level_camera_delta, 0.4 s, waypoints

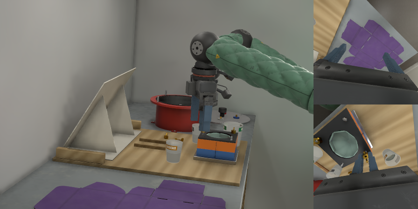R 195 447 1785, 0 100 0, -48 0 -88, 16. L 144 342 1426, 0 100 0, 19 0 -98, 110. Base. Camera 576, 1 21 98, 100 -7 0

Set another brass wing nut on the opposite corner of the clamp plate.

R500509500499501501484 L500500501
